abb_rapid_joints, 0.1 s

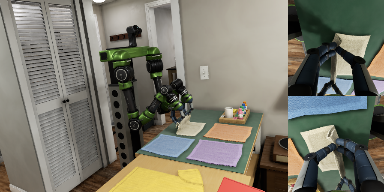R joints -16 1 139 -13 -102 -166, 434 -132 902, 0 0 -100, -100 9 0, 0, tips 0 -8 142, 12 8 144, -12 8 144. L joints -33 7 132 -22 -104 -159, 433 50 904, 0 0 -100, 100 0 0, 0, tips 0 7 146, 12 -7 147, -12 -8 146. Torso joints 516. Base. Camera 1072 -1461 1437, -54 81 -22, 84 53 -12
T_ROB_R: MoveAbsJ [-15.9,0.9,139.2,-13.0,-101.6,-165.6], vmax, fine, tool0;
T_ROB_R: g_MoveTo 0.0;
T_ROB_R: Set_thumb [0.0,-7.6,142.2];
T_ROB_R: Set_index [11.5,8.0,144.3];
T_ROB_R: Set_middle [-11.5,7.9,144.4];
T_ROB_L: MoveAbsJ [-33.5,7.3,132.1,-21.9,-103.7,-158.8], vmax, fine, tool0;
T_ROB_L: g_MoveTo 0.0;
T_ROB_L: Set_thumb [0.0,6.6,145.5];
T_ROB_L: Set_index [11.5,-6.6,146.7];
T_ROB_L: Set_middle [-11.5,-7.5,146.4];
Set_torso [516.0];
Set_base [0.0,0.0,0.0];

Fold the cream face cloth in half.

T_ROB_R: MoveAbsJ [-14.7,4.2,134.9,-12.3,-100.3,-166.2], vmax, fine, tool0;
T_ROB_R: Set_thumb [0.0,6.2,135.2];
T_ROB_R: Set_index [11.5,-2.9,139.4];
T_ROB_R: Set_middle [-11.5,-3.1,139.4];
T_ROB_L: MoveAbsJ [-31.2,9.8,128.1,-20.5,-101.6,-159.7], vmax, fine, tool0;
T_ROB_L: Set_thumb [0.0,-15.7,132.7];
T_ROB_L: Set_index [11.5,10.7,138.3];
T_ROB_L: Set_middle [-11.5,8.3,138.9];
Set_base [-0.1,0.0,0.0];
